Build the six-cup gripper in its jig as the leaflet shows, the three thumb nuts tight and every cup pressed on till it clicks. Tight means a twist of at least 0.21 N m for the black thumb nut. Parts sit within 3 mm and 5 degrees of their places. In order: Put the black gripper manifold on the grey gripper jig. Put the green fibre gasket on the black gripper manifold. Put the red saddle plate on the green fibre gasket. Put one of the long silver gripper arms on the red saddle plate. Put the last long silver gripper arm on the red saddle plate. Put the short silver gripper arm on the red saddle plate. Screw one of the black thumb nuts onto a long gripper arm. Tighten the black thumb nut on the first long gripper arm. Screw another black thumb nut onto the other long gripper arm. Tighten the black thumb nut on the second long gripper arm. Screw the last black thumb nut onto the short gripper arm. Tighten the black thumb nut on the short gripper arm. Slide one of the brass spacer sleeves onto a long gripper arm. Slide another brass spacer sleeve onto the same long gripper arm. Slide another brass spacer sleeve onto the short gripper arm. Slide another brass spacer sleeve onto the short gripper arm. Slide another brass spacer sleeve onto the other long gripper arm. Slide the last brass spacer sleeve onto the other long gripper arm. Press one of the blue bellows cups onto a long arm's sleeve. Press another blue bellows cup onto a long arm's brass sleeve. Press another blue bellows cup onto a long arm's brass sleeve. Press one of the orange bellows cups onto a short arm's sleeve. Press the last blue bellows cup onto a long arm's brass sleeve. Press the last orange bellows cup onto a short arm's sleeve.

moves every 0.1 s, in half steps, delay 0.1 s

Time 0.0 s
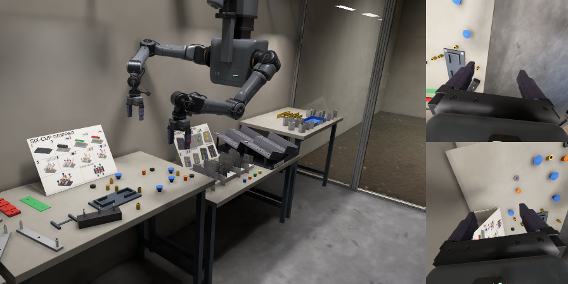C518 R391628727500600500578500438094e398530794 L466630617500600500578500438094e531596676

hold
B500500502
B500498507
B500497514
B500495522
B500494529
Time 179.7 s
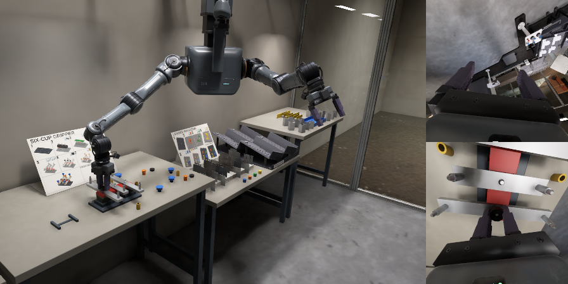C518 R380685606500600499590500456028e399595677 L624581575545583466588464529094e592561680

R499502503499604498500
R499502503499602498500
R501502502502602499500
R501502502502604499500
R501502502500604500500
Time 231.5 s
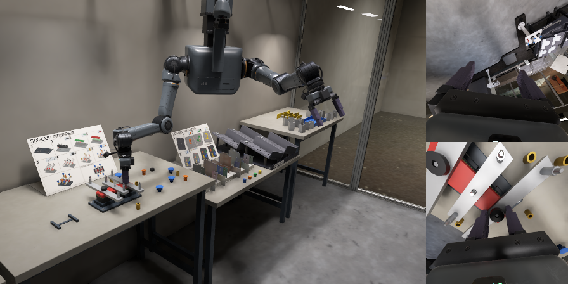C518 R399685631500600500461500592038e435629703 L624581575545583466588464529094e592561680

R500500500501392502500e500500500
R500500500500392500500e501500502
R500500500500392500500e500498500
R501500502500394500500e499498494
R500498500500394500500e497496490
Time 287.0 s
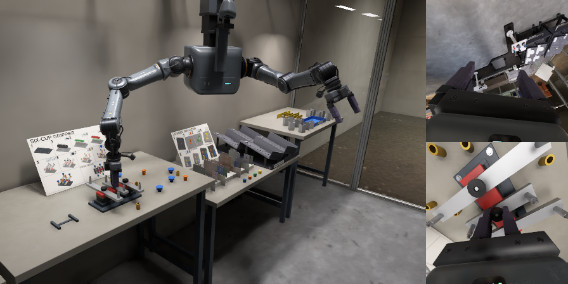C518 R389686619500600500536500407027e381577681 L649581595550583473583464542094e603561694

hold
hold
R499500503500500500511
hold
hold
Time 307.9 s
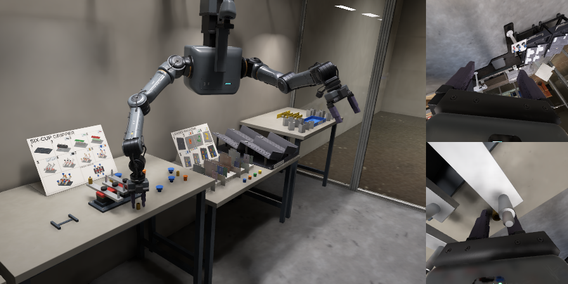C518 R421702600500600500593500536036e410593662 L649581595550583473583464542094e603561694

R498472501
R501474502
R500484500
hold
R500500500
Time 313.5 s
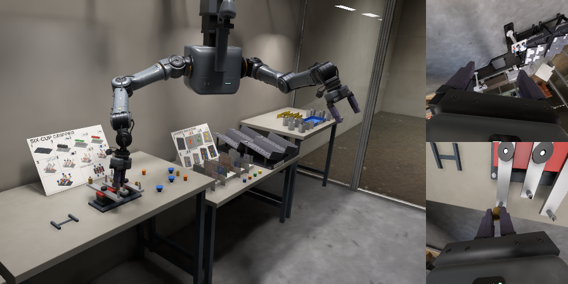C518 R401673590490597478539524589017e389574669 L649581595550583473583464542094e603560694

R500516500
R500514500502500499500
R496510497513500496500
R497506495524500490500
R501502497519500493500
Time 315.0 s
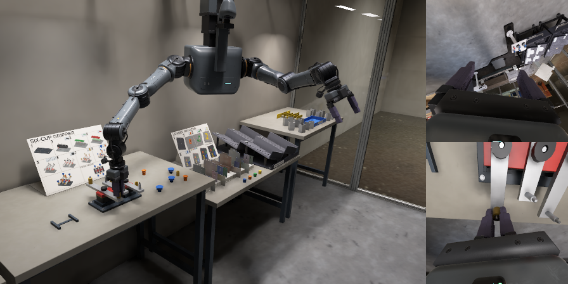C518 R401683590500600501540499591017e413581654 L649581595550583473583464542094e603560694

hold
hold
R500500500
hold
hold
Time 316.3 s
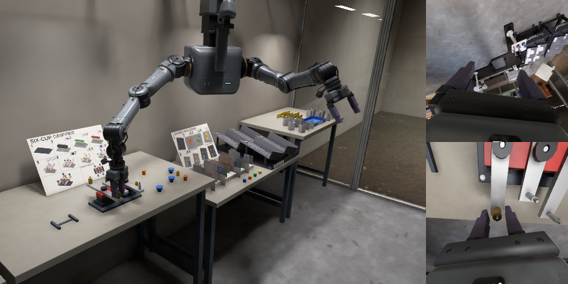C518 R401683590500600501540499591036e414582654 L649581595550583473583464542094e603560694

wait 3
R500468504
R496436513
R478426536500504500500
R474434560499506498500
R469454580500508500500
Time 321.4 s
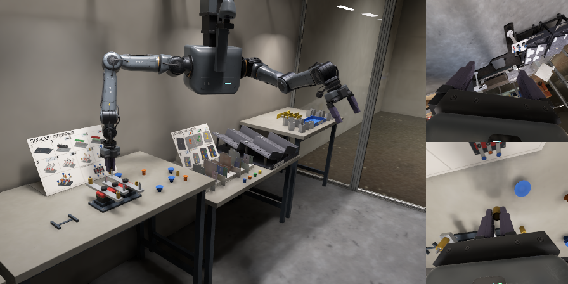C518 R371681662498600498563503578017e370540696 L649581595550583473583464542094e603560694

R513434422489500510500
R517456404487500511500
R519476399486500512500
R516492403484500513500
R512518429489500510500
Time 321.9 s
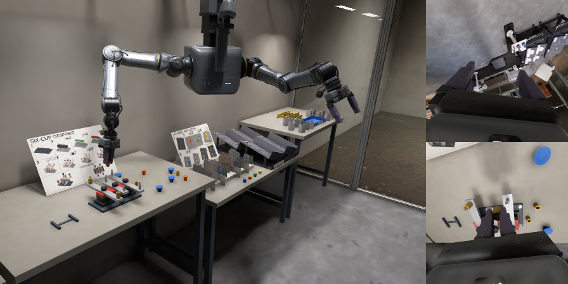C518 R374667641490599487562516577017e370540696 L649581595550583473583464542094e603560694

R507536456494500505500
R504528480
hold
hold
hold
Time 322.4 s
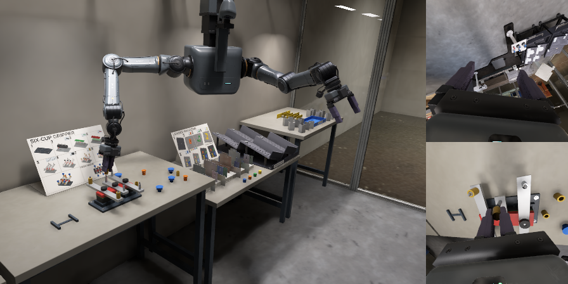C518 R376672630485597482561523576017e371549691 L649581595550583473583464542094e603560694

R498502501498500501500
R496504502
R499508503
R501514502
R500516500
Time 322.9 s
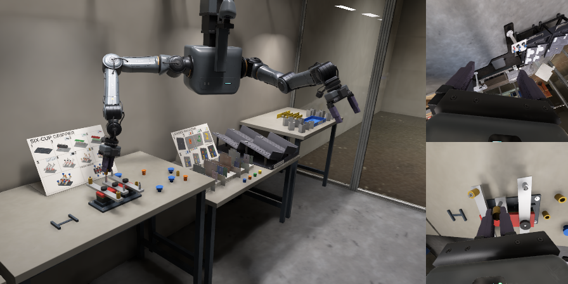C518 R376673630485597481561524575017e371549691 L649581595550583473583464542094e603560694

R498514501502500499500
R497510499513500491500
R496506497522500482500
R496502497516500487500
hold
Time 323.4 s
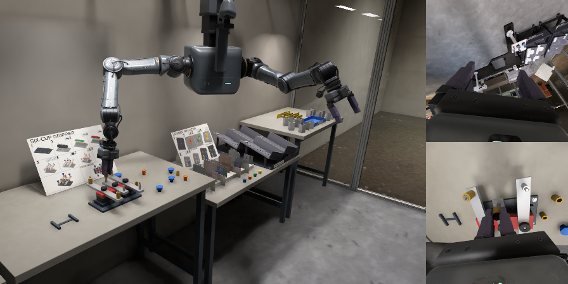C518 R376677630494599491562511577017e372555688 L649581595550583473583464542094e603560694

hold
hold
R500500500500500500500
R498502501502500499500
R497508499508500494500
R497516499514500488500
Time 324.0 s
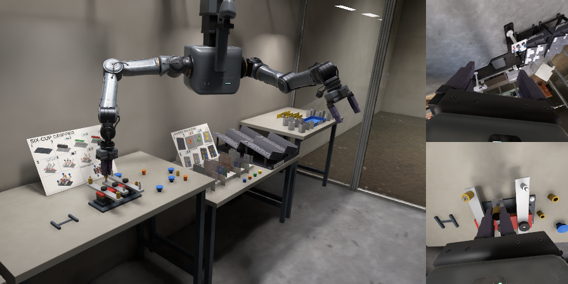C518 R376677630495600493562508578017e373557687 L649581595550583473583464542094e603560694

R497522499512500492500
R499526498504500498500
R500522500
R498512501
hold
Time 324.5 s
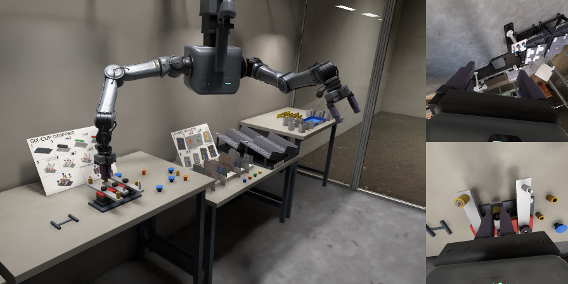C518 R375683630500600500563500578017e375562685 L649581595550583473583464542094e603560694

hold
hold
R498500501500500500519
hold
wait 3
R502500499
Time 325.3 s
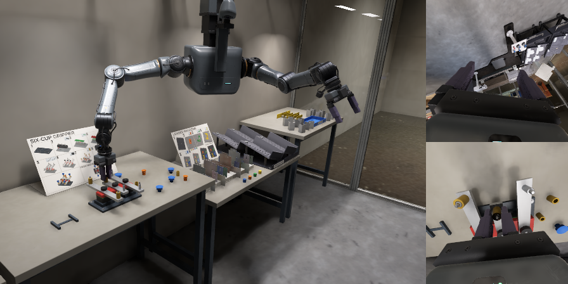C518 R375683630500600500563500578029e375563685 L649581595550583473583464542094e603560694

hold
hold
hold
hold
R505472502500492500500
R513448504500484500500
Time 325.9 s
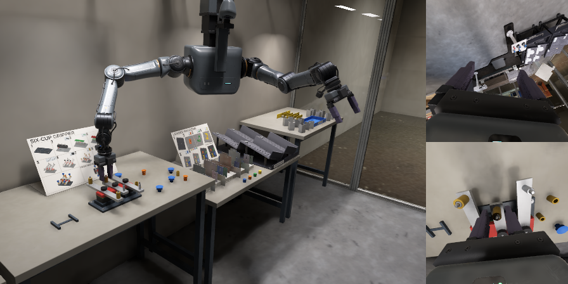C518 R375683630500600500563500578036e375563685 L649581595550583473583464542094e603560694

R519452506500476500500
R528472511500468500500
R532486511500466500500
R530494510500466500500
R530498510502466499500
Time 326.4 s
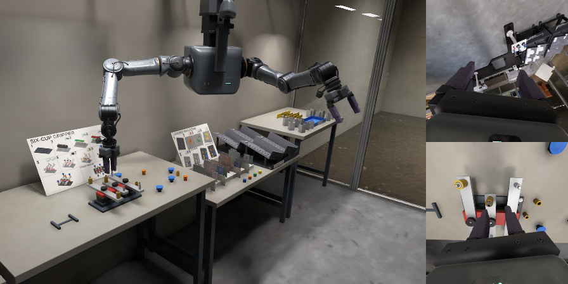C518 R382673632500600499539501592036e372554688 L649581595550583473583464542094e603560694

R530502510503466501500
R530504510500464500500
R530506512500464500500
R528508511500466500500
R530510510500466500500
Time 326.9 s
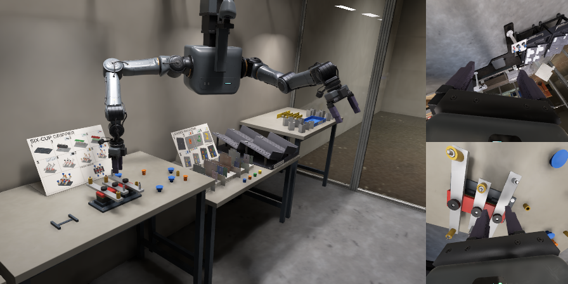C518 R389674635500600500509500600036e372555688 L649581595550583473583464542094e603560694

R530512510500466500500
R530512510500466500500
R530510510500466500500
R530510510500466500500
R530512510500464500500
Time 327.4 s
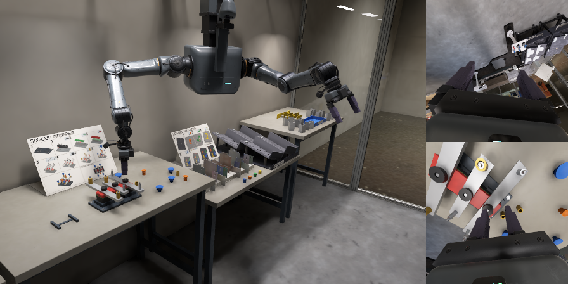C518 R398677637500600500476500597036e373557687 L649581595550583473583464542094e603560694

R530512512500464500500
R530514510500466500500
R530518510500466500500
R530522510500466500500
R528528511500466500500
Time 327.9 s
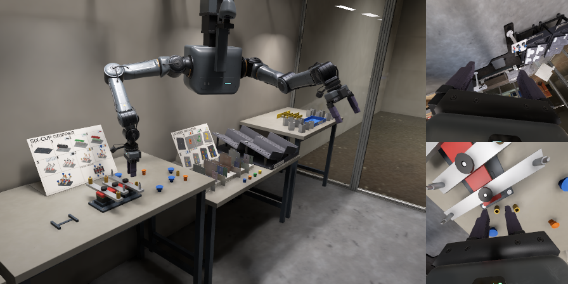C518 R407681641500600500442500581036e375562685 L649581595550583473583464542094e603560694

R528538511500466500500
R527550509500470500500
R519556506500480500500e519538484
R510554502500488500500
R504530500
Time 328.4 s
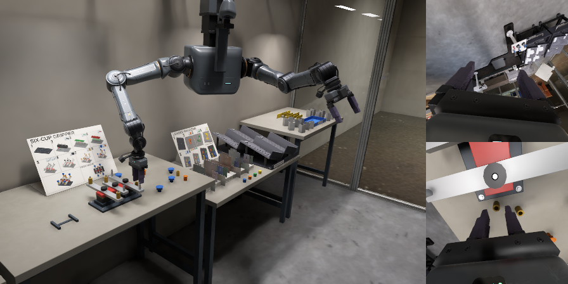C518 R413692643500600500423500564036e378570683 L649581595550583473583464542094e603560694

R499510503
R498500501
hold
hold
hold
R500510500
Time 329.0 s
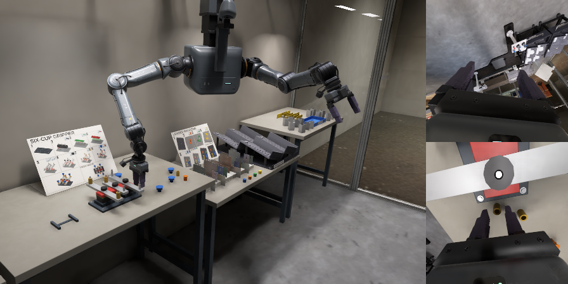C518 R413696643500600500422500563036e379573682 L649581595550583473583464542094e603560694

R503518501
R504522503
R503522501
R500518500
R499512498
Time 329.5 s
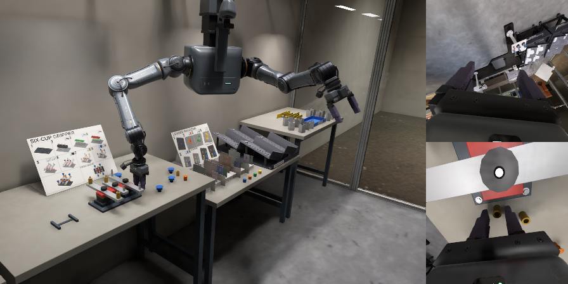C518 R414701643500600500422500563036e381576681 L649581595550583473583464542094e603560694

R500506500
hold
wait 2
R500500500500500500464
hold
hold
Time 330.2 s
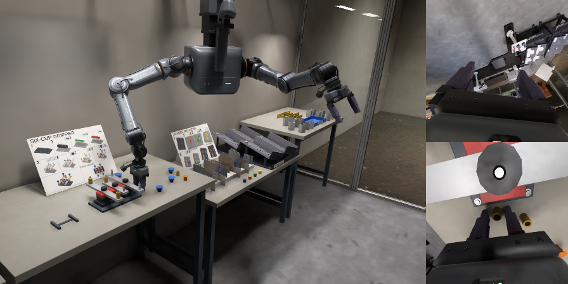C518 R414703643500600500422500563036e381577681 L649581595550583473583464542094e603560694

hold
hold
hold
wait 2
R501468497
R499436494
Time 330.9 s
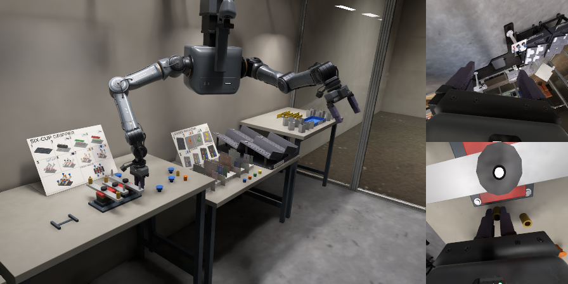C518 R414703643500600500422500563017e381577681 L649581595550583473583464542094e603560694

R491420482497500499500
R490416471497500495500
R485422456496500493500
R479432439493500490500
R475448428492500488500
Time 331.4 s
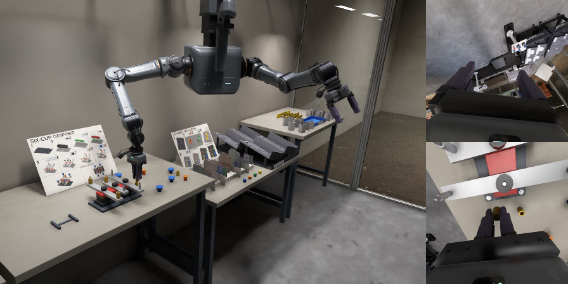C518 R412682637503600497422504563017e376564684 L649581595550583473583464542094e603560694

R471460419489500487500
R472470418489500487500
R473476419489500487500
R479492435490500489500
R482504451492500493500
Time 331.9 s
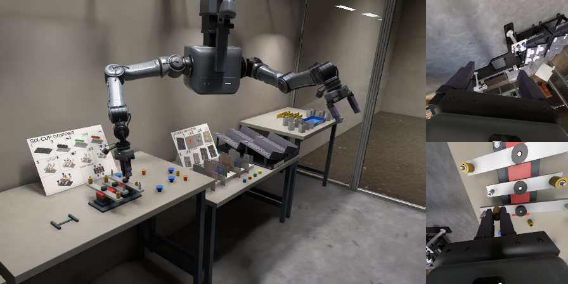C518 R404671615515598488423519561017e376562683 L649581595550583473583464542094e603560694

R490506476
R496500493
R500500500
hold
hold
hold
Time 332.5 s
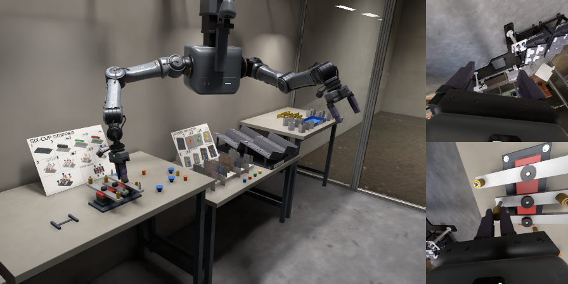C518 R402672609518597485424524561017e377564681 L649581595550583473583464542094e603560694

R500504500501500497500
R503510501
R503514501
R501516502
R498514501
R497512499502500504500
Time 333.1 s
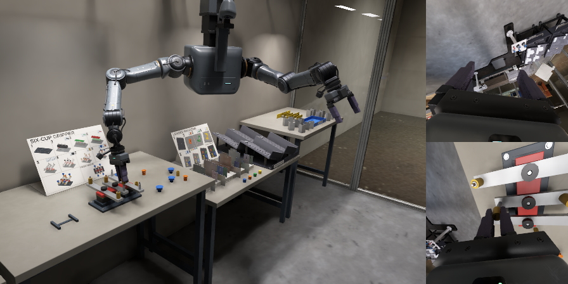C518 R402675609519597485424524561017e378566680 L649581595550583473583464542094e603560694

R501510497511500513500
R505508497517500521500
R504504498513500516500
hold
hold
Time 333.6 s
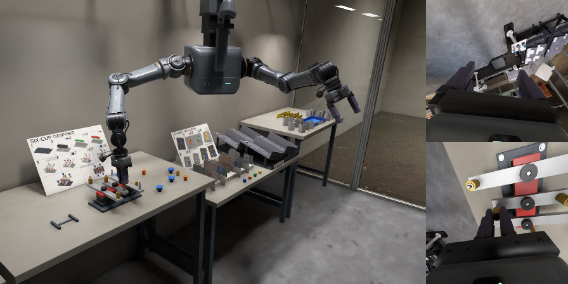C518 R403677608508599494422511562017e383571675 L649581595550583473583464542094e603560694

R500500500500500500500
R500502500501500502500
R502508499506500508500
R502516499512500514500
R502522499510500511500
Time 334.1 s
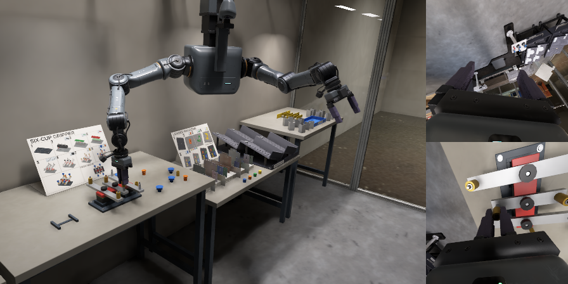C518 R403678608504600497422505562017e387574672 L649581595550583473583464542094e603560694

R502526499
R500520500
R500512500
hold
hold
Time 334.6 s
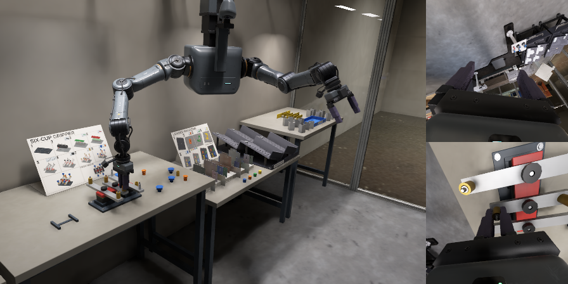C518 R403683608501600500422500563017e389577670 L649581595550583473583464542094e603560694

R500502500500500500519
hold
hold
hold
hold
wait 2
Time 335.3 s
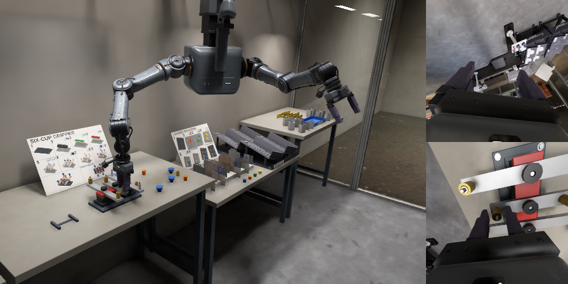C518 R403684608501600500422500563036e390577670 L649581595550583473583464542094e603560694

hold
R500468509
R500442522
R500448549
R506470580
R509494594500500500500
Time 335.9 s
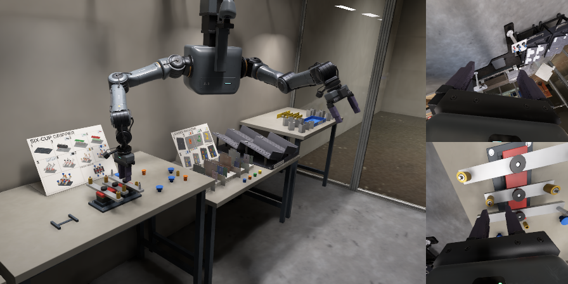C518 R404674616501600500422500563036e383570675 L649581594549583473583464542094e603560694

R507512595
R507522595
R507526595
R509532594500500500500
R509538589
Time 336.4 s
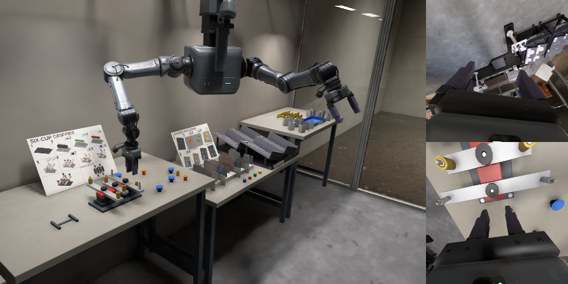C518 R406678643500600500422500563036e374559686 L649581595549583473583464542094e603560694

R507552572
R504564554
R503564532
R501554515
R500532504
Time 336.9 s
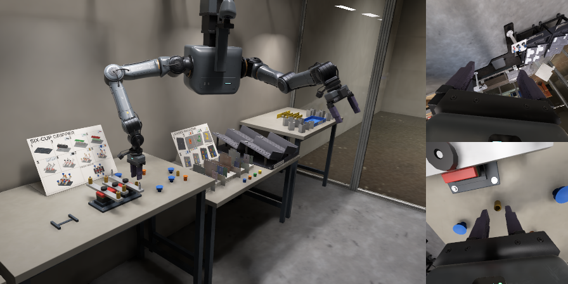C518 R407694658500600500422500563036e373562688 L649581595550583473583464542094e603560694

hold
hold
hold
R499508498
R496518497501498502500
R497522499
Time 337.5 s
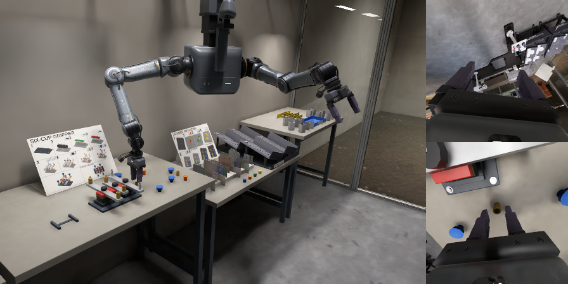C518 R407698658500600500422500563036e375567687 L649581595550583473583464542094e603560694

R500522500
R500518500
R500512500
hold
R500502500
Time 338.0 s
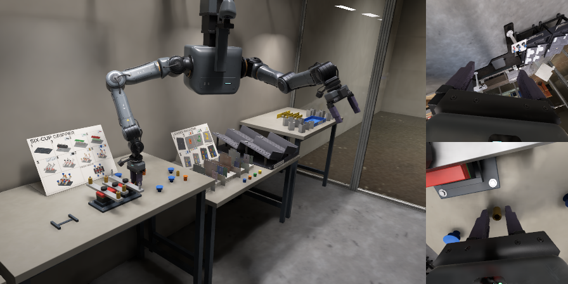C518 R406702658499600500422499562036e376570686 L649581595550583473583464542094e603560694

hold
hold
R500500500500500500464
hold
hold
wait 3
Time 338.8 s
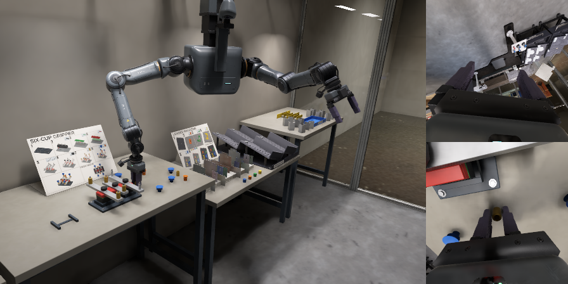C518 R406703658499600500422499562020e376570686 L649581595550583473583464542094e603560694

hold
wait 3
R504470489499500498500
R506440477498500496500
R511432454496500496500
R519438435494500492500
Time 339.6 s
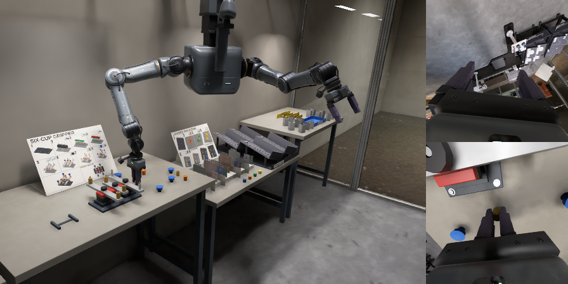C518 R407694654501600499422501562017e374564687 L649581595550583473583464542094e603560694

R526444422493500490500
R525448416493500490500
R525452416493500490500
R525454416492500488500
R526456418490500489500
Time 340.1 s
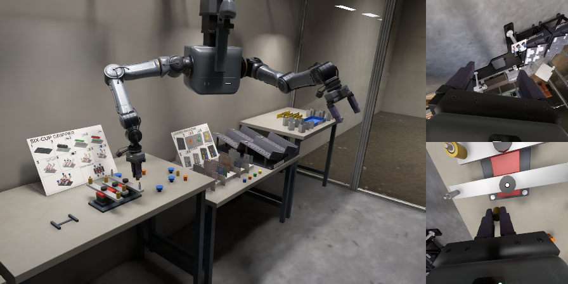C518 R414679632510599492422513561017e375562685 L649581595550583473583464542094e603560694

R524460423491502491500
R522474436494502492500e513508480
R515490450495500494500
R508498471
hold
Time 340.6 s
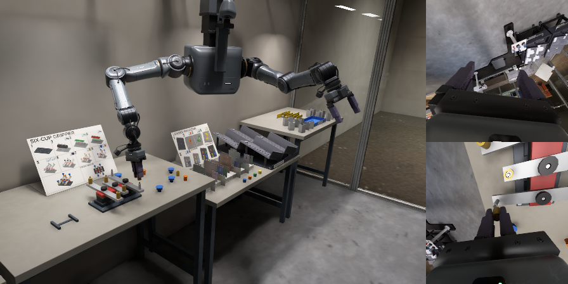C518 R420672615518597486424523561017e378564681 L649581595550583473583464542094e603560694

R500500500
hold
hold
R499502498
R499506498
R500510500
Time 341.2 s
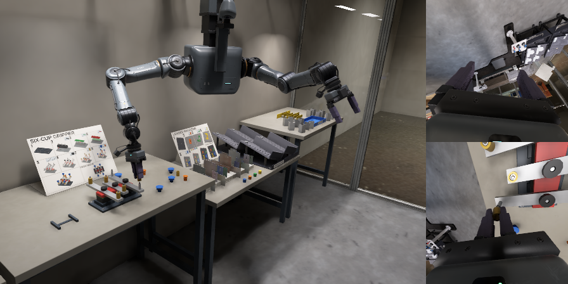C518 R420672614518597485424523561017e378565680 L649581595550583473583464542094e603560694

R498516501
R498516501
R500514500503500501500
R502510499510500511500
R504506498517500521500
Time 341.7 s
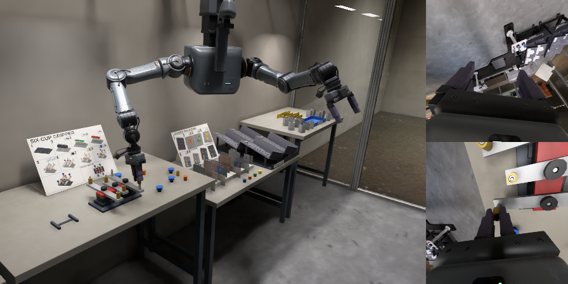C518 R420676614517597486424522561017e379567679 L649581595550583473583464542094e603560694

R504504498513500518500
hold
hold
hold
R499506498506500508500
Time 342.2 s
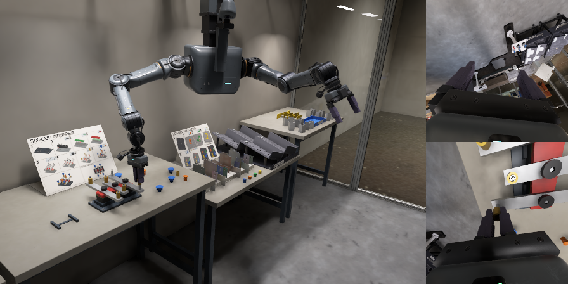C518 R420677614507600494422509562017e384572674 L649581595550583473583464542094e603560694

R501516497512500514500
R502524499510500511500
R500526500
R500520500
R500512500
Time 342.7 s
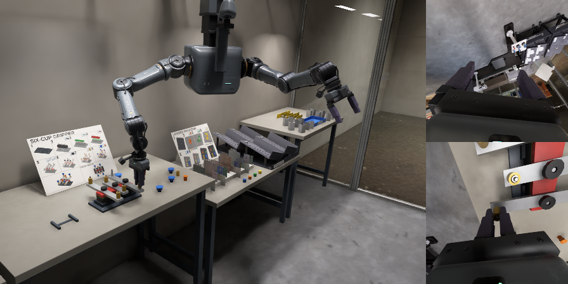C518 R420682614500600501422500562017e390577670 L649581595550583473583464542094e603560694

hold
hold
hold
R500500500500500500519
hold
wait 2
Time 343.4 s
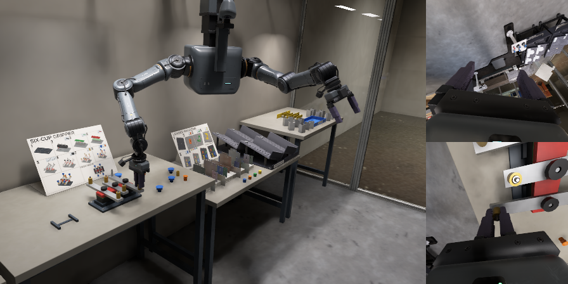C518 R420683614500600500422500562022e390577670 L649581595550583473583464542094e603560694

hold
hold
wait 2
R505476515500504500500
R514454533500512500500
R522468558500520500500
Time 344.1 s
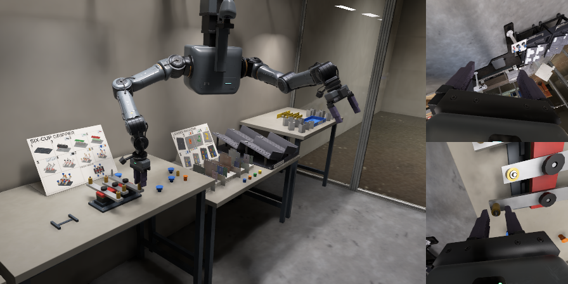C518 R422678617500600500425500566036e387574672 L649581595550583473583464542094e603560694

R534496581500528500500
R539514592500530500500
R539518592500530500500
R537518589502532499500
R537520589502532499500
